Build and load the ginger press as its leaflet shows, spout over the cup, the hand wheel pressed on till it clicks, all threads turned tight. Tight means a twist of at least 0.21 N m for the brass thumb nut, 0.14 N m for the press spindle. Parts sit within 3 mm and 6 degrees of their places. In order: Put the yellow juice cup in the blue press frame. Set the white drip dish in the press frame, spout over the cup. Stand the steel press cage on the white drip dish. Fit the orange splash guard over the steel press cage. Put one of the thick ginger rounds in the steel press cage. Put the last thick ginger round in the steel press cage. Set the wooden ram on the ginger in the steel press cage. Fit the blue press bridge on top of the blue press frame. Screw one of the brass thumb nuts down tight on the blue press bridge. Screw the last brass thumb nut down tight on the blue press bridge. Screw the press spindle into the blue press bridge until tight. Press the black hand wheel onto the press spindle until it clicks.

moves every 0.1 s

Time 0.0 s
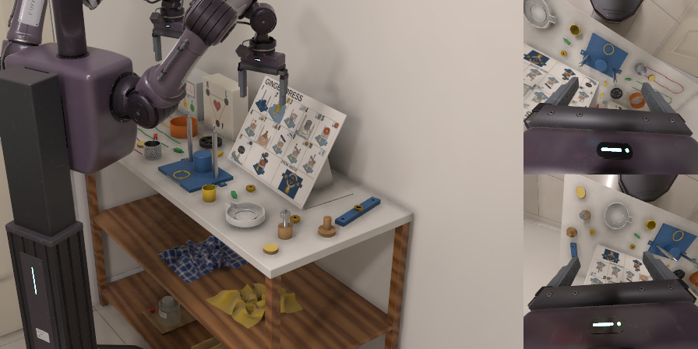C527 R499677710500600500414500552110e470604639 L435671774500600500414500552110e354591743

R498499499 L498499500
R498497500 L498497500
R498490500e501491502 L498491499e502492501
R498482499e501482502 L498483499e502483501
R498476499e500478502 L498476499e502479500
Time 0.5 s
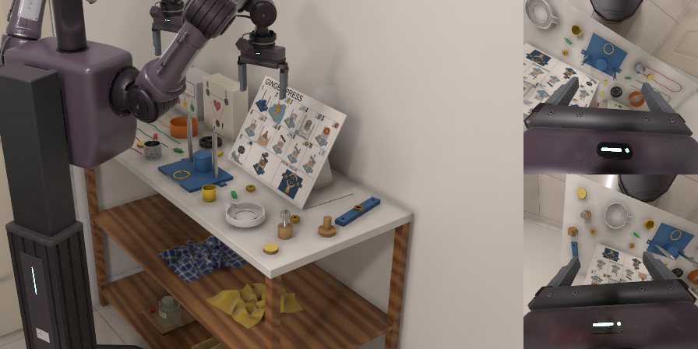C527 R499671710500600500414500552110e470600639 L435666774500600500414500552110e354587743

R498474499e499477503 L498474499e502480499
R499476500e500478503 L499476500e502480500
R499479500e501479503 L499479500e503480501
R499479500e501479502 L499480500e502480501
R499479499e501479502 L498479500e502480501
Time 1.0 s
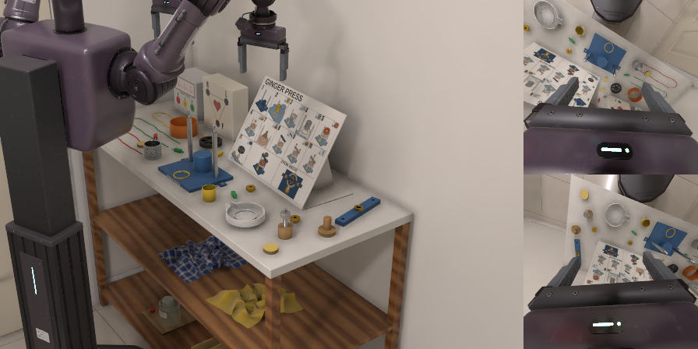C527 R499658711500600500414500552110e470588640 L435653774500600500414500552110e354576743

R498482499e503481501 L498482499e502481502
R497489499e504486501 L498489499e503485503
hold
L498500500
R499500500
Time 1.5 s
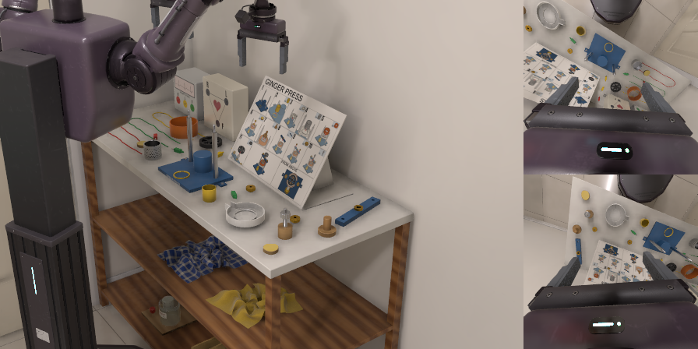C527 R499655710500600500414500552110e470582639 L435650774500600500414500552110e355570743

hold
hold
B501503496
B503510483
B506520465
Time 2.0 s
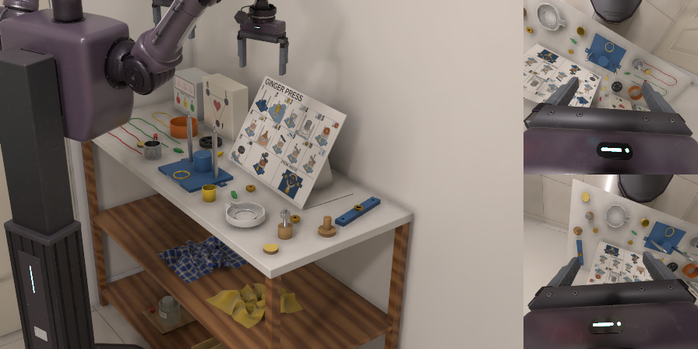C527 R499655708499600500416499555110e468582639 L436650774500600500416500555110e354570745

B509529450
B511535441
R496498502 B511538437
B511537438
B510531446
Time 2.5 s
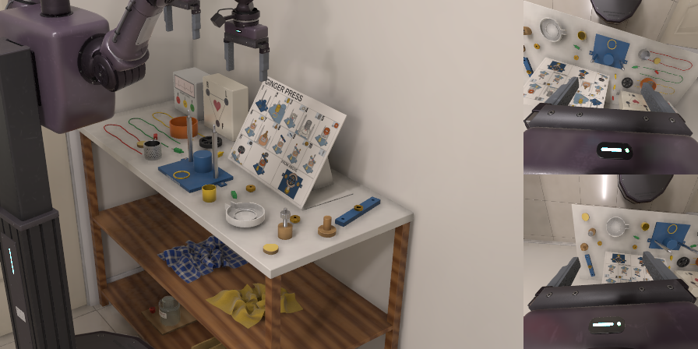C527 R488655696500600500431500572110e445582635 L442649775500600500431500572110e357570763

B508523459
B504513476
hold
hold
hold
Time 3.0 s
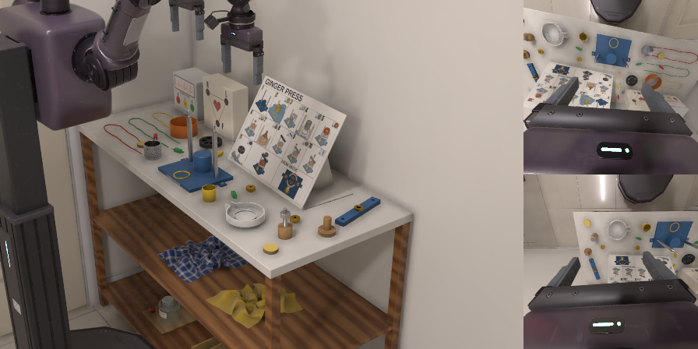C527 R486655692500600500435500576110e436582634 L445650773500600500435500576110e359570769

hold
hold
hold
hold
hold
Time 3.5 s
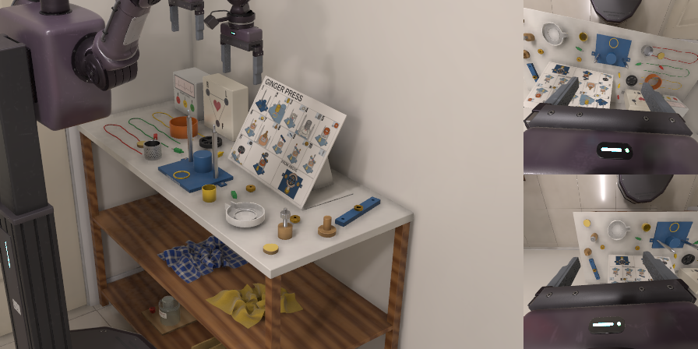C527 R486655693500600500435500576110e436582634 L445650774500600500435500576110e359570769

hold
hold
hold
R498499500
R499500499502500500500
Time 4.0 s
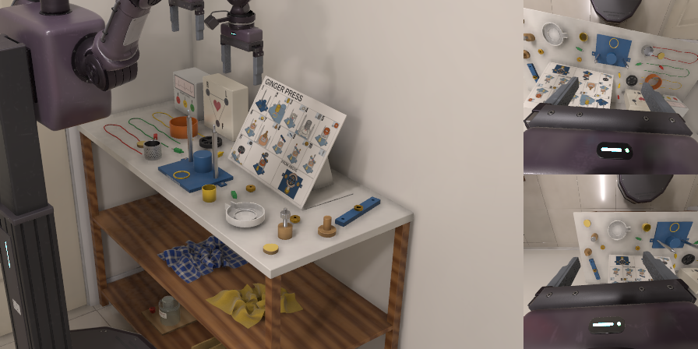C527 R486655692500600500435499576110e436582634 L445650773500600500435500576110e359570769

R500500497503500500500
R501501495505500501500
R501502494506500501500
R501503495507500501500
R501505496509500501500
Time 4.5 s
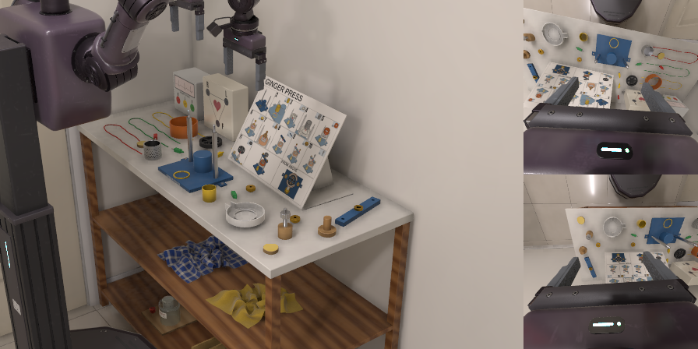C527 R487657690498599512435489576110e436587627 L445650773500600500435500576110e359570769

R501507497510499502500
R500508498511498502500e507527479
R499510502512497502500e509532479
R498512506513496502500e510535481
R497514511513494502500e512537484
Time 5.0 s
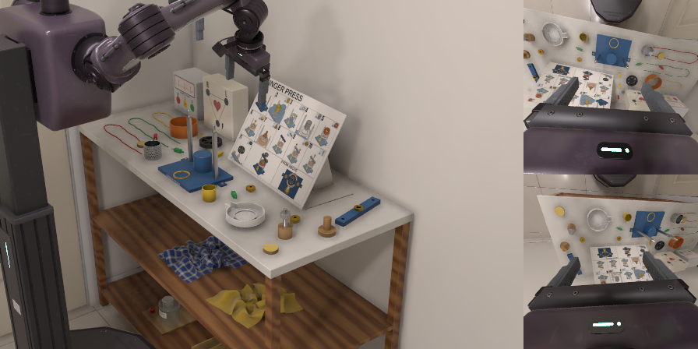C527 R488663691492594534432470567110e439604614 L445650773500600500435500576110e359570769

R495515516513492502500e516539488
R494519522513491503500e519541492
R493524527512489502500e522543497
R491529529510488501500e523541503
R488533532508487501500e525537509
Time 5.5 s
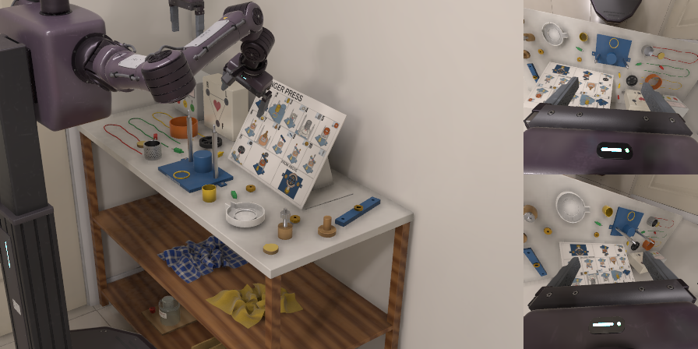C527 R485676704480583551422454543110e449626611 L445650773500600500435500576110e359570769

R484534534507486500500e525534514
R480533536506484499500
R477531538505483498500
R473531538503482497500e528525527
R471529537502482495500e526517529
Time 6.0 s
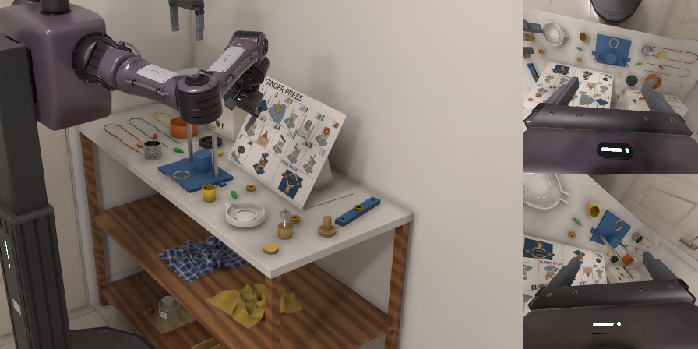C527 R473695725465580549412454512110e464642622 L445649773500600500435500576110e359569769

R469526535502481494500e526510532
R467526531500480493500e523508535
R468526526499479491500e523502538
R471525521499479490500e521497538
R474523516498480489500e517493537
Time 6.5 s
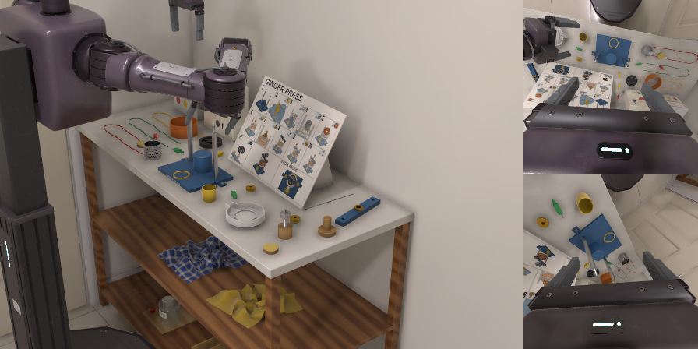C527 R459708740461585536408467479110e476645641 L445650773500600500435500576110e359570769

R478523511498481489500e514491535
R483523506497481488500e512488535
R488522502496482487500e510486534
R493520499496483487500e507484531
R498518496496484488500e504483528
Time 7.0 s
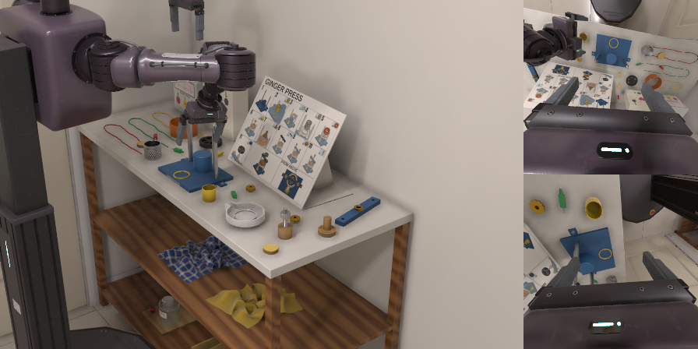C527 R451722742474595516417486446110e482638659 L445650773500600500435500576110e359570769

R503516494496486488500e502481526
R506514492496487488500e500481525
R508511492496488489500e499483522
R509509492496490490500e498486520
R509506493496492491500e498487517
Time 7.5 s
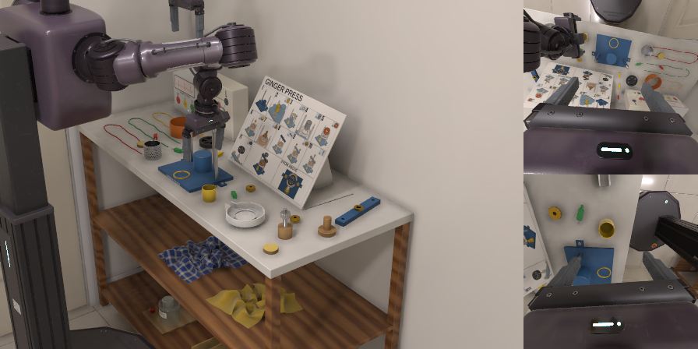C527 R456729738492600504430497429110e482628671 L445650773500600500435500576110e359570769

R509504494497493493500e497489515
R508503494497495494500e498492511
R506502495498497495500e498494509
R503501497499497497500
hold
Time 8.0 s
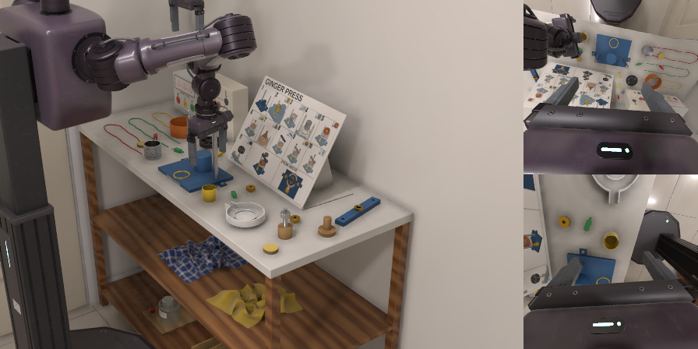C527 R460730736500600500436500423110e481623676 L445650773500600500435500576110e359570769

R499499500
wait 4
R497499500
hold
hold
R498502500500499500460 L497501501500498500500
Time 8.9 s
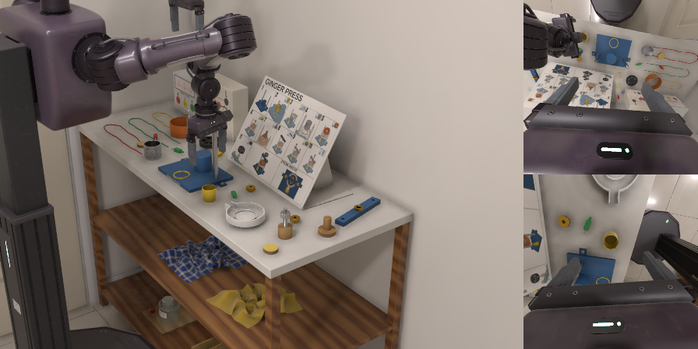C527 R459730736500600500436500423110e481623676 L445650773500600500435500576110e359570769

R498517501500492500460e502513507 L491511505500487500500
R499533501500486500460e504525509 L483522509500474500500
R499538500500484500500e503529509 L478529512500465500500e497508536
R498534500500485499460e502529506 L476533514500460499500e499516552
R498520500500490499472e501519503 L474534515500459500500e500524558
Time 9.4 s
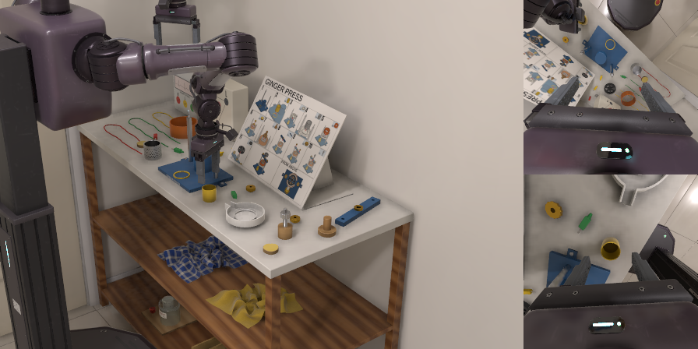C527 R459747736500600500456500410065e483635679 L436664779500600500404500527110e357573784

L473534515500459500500e499525550
L474534514500458500500
L474533513500458500500
L475533513500459500500
L476534514500459500500
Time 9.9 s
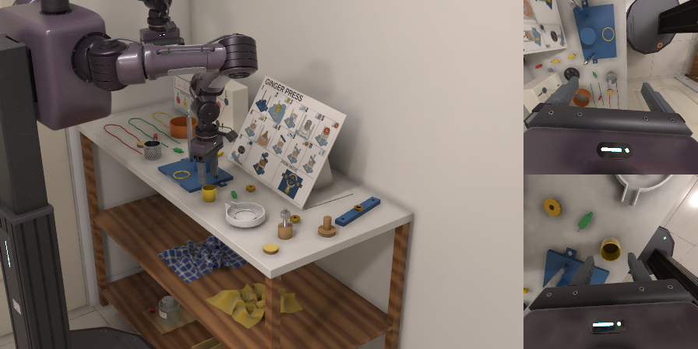C527 R459747736500600500458500409058e483637679 L422683787501600500413500451110e353585807

L475535514500458500500
L475534514500458500500e492520520
L475534514500458500500
L475533513500459500500e490530524
L475534513500458500500e487538527
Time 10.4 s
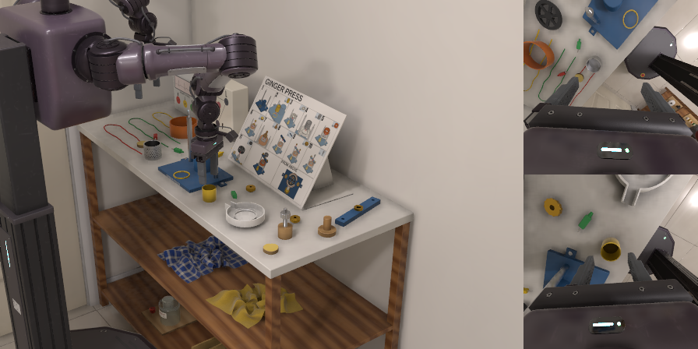C527 R459747736500600500458500409058e483636679 L409702795501600500475500403110e347599820

L476534514500458500500e486540524
L476534514500458500500
L475534513500459500500
L475533513500459500500e480534512
L476532513500460500500e479535510
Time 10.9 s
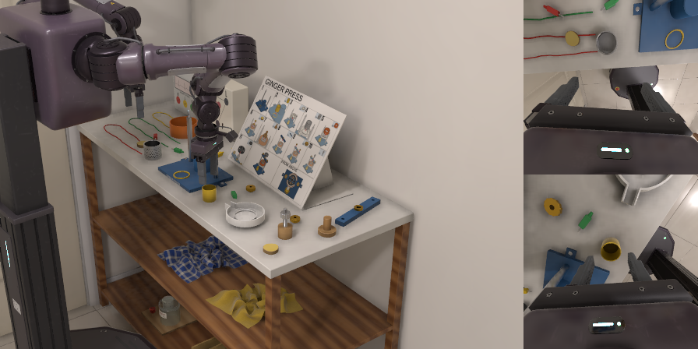C527 R459747736500600500458500409058e483637679 L396722803501600499552499415110e336618830

L480528511500465500500e481531507
L485522508501473500500e488524504
R500500499 L491512504501485501500
hold
L500499499500500500500
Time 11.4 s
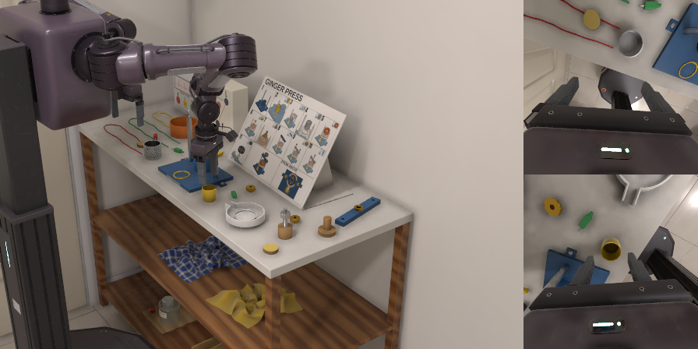C527 R459747736500600500458500409058e483637679 L390730807500600500577500437110e329628832

hold
hold
L499499499
hold
hold
L499498498
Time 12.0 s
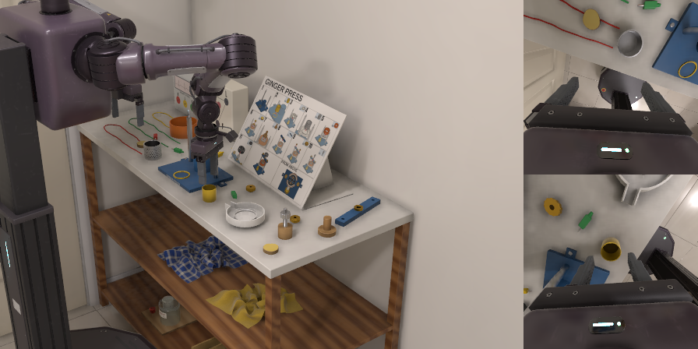C527 R459747736500600500458500409058e483637679 L390730807500600500577500436110e329628832

R501500498
hold
hold
hold
R499513499
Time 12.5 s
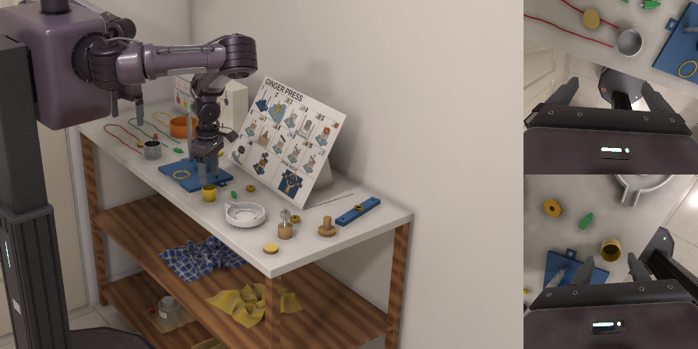C527 R460748736500600500458500409058e483637679 L390729806500600500577500436110e329628832

R498527500
R498529499e499523506
R499523499e499522501
R500513499e499515500
hold
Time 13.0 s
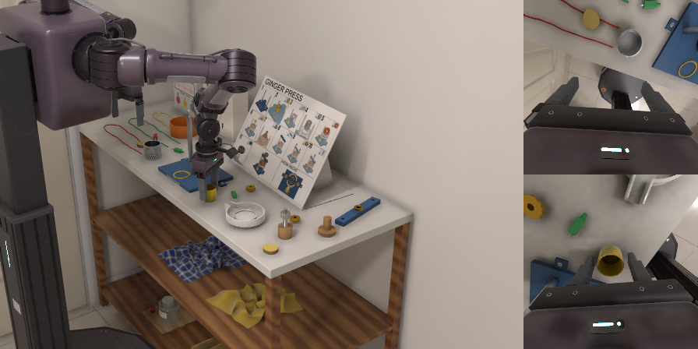C527 R459760736500600500458500409058e482646681 L390729806500600500577500436110e329628832

hold
R499499499500501500495
hold
hold
R500499499500500500495
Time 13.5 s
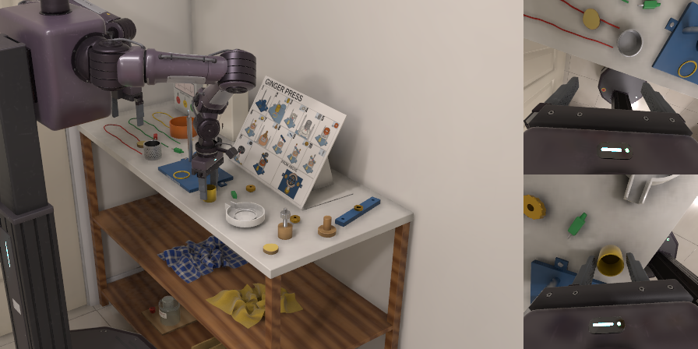C527 R459760736500600500457500410053e482647681 L390729806500600500577500436110e329628832

R500499499500500500495
R500499499500500500495
R499500499500500500495
R499500499500500500495
R500499499501500500495
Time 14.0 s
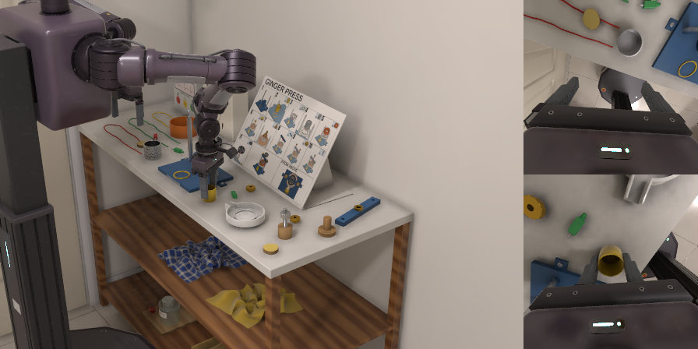C527 R459760736500600500457500410041e482647681 L390729806500600500577500436110e329628832

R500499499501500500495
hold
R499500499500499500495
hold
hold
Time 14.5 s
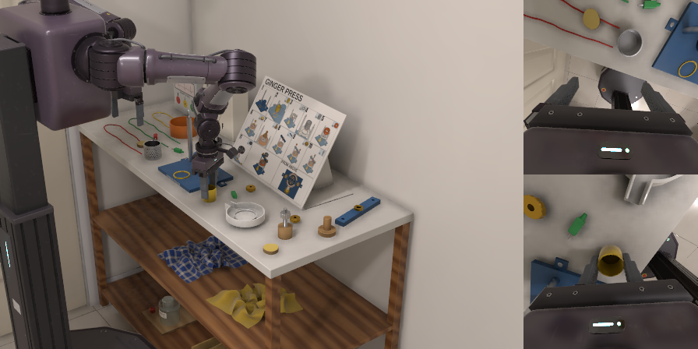C527 R459760736500600500457500410041e482647680 L390729806500600500577500436110e329628832

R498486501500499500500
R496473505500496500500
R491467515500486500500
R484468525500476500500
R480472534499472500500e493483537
